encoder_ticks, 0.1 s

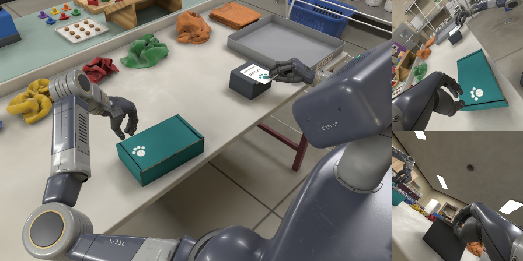R joints 78 49 -39 54 130 -83 -87, 505 -483 876, 73 54 -42, 34 25 91, 0, tips 15 46 122, 24 59 125, 6 60 124, -10 41 57, -21 41 52. L joints 26 91 -68 60 104 -83 -42, 580 84 921, -1 3 -100, -22 97 3, 10, tips 15 -34 125, 23 -59 125, 6 -59 125, -10 -40 66, -22 -39 60. Torso joints 410. Base. Camera -29 382 1555, 53 -49 -69, -68 -73 0
2937,2601,1600,2665,3530,1106,1056,0,15,46,122,24,59,125,6,60,124,-10,41,57,-21,41,52,2348,3088,1271,2735,3233,1098,1573,10,15,-34,125,23,-59,125,6,-59,125,-10,-40,66,-22,-39,60,410,0,0,2048

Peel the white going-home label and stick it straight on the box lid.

2974,2609,1586,2719,3540,1118,1103,0,16,53,119,23,55,124,5,55,122,-10,41,57,-21,42,51,2349,3088,1271,2736,3233,1098,1574,11,15,-34,125,23,-59,125,6,-60,125,-10,-40,67,-21,-38,60,410,0,0,2048
